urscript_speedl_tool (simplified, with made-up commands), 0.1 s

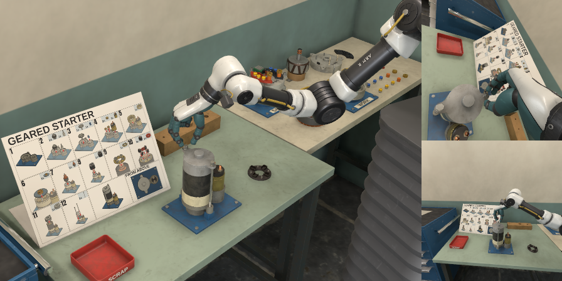R -20 890 1329, 0 100 0, -99 0 -12, 18, tips 15 30 125, 24 63 126, 6 64 125, -10 40 66, -22 39 60. Base. Camera 1107, 3 56 83, 100 -5 0

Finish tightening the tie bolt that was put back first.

speedl(in_tool([0.031, -0.009, -0.054, -0.01, -0.01, -0.57]), a=5)
rq_move(207)
set_thumb([0.000, 0.000, 0.000])
set_index([0.000, 0.000, 0.000])
set_middle([0.000, 0.000, 0.000])
set_ring([0.000, 0.000, 0.000])
set_little([0.000, 0.000, 0.000])
set_base([0.000, 0.000, 0.00])
